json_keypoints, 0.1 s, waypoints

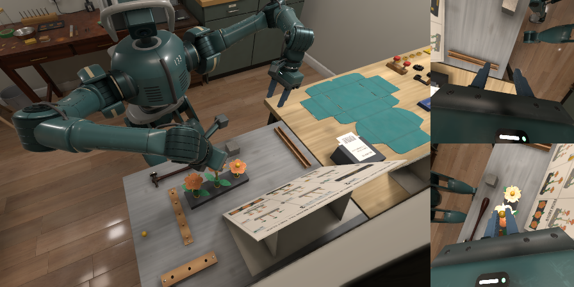R 488 -56 204, -16 50 -85, 95 32 1, 14. L 420 272 191, -2 -18 -98, -99 17 -1, 50. Base. Camera 749 -252 694, -49 36 -79, 62 78 -2
{"right": {"points": [507.0, -115.9, 306.9, 471.5, -62.0, 204.2, 504.1, -50.8, 204.6]}, "left": {"points": [421.7, 293.3, 309.1, 384.8, 277.8, 190.6, 454.3, 265.9, 191.5]}, "base": [0.0, 0.0, 0.000]}

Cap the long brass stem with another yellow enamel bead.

{"right": {"points": [507.2, -116.0, 298.7, 478.3, -59.7, 196.3, 497.3, -53.1, 196.6]}, "left": {"points": [421.5, 292.9, 309.3, 384.8, 277.9, 190.7, 454.1, 265.5, 191.7]}, "base": [-0.2, 0.0, 0.000]}
